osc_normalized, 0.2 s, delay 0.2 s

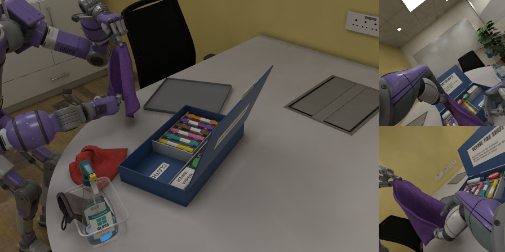R 549 22 171, -34 90 -26, 94 35 0, 21, tips 15 22 124, 15 72 126, 6 43 74, -10 40 66. L 570 108 337, 50 -28 -82, -71 40 -58, 0, tips 15 -38 126, 16 -53 126, 6 -45 63, -10 -43 56. Base. Camera 1231 -1020 847, -29 78 -56, 95 32 -4

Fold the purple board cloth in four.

[-0.017, 0.041, -0.016, 0.000, 0.000, 0.000, 0.57, 0.000, 0.000, 0.000, 0.000, 0.000, 0.000, 0.000, 0.000, 0.000, 0.000, 0.000, 0.000, 0.000, 0.000, 0.000, 0.000, 0.000, 0.000, 0.99, 0.000, 0.000, 0.000, 0.000, 0.000, 0.000, 0.000, 0.000, 0.000, 0.000, 0.000, 0.000, 0.000, 0.000, 0.000]
